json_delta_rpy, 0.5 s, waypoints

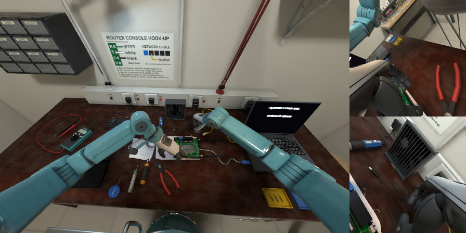R 584 -99 786, 0 0 -100, 94 33 0, 11, tips 17 28 107, 18 66 108, 6 43 74. L 384 37 823, 0 0 -100, 16 99 0, 46, tips 15 -17 124, 21 -77 126, 4 -78 125. Base. Head 3 47. Camera 163 5 1324, 68 4 -73, 6 -100 0

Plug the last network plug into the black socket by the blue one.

{"right": {"position": {"x": -6.9, "y": -62.2, "z": -1.4}, "rotation": {"roll": 0.3, "pitch": 0.6, "yaw": 2.9}, "thumb": {"thumb_x": 0.0, "thumb_y": 0.1, "thumb_z": 0.0}, "index": {"index_x": 0.1, "index_y": -0.9, "index_z": -0.1}}, "left": {"position": {"x": -0.1, "y": 0.1, "z": 0.1}, "rotation": {"roll": 0.1, "pitch": 0.0, "yaw": 0.0}, "grip": 0.48, "thumb": {"thumb_x": 0.1, "thumb_y": 0.3, "thumb_z": 0.0}, "index": {"index_x": 0.0, "index_y": -0.2, "index_z": 0.0}, "middle": {"middle_x": 0.0, "middle_y": -0.2, "middle_z": 0.1}}, "base": {"forward": -0.1, "left": -0.2, "turn_left": 0.0}, "head": {"pan": -0.1, "tilt": 0.0}}
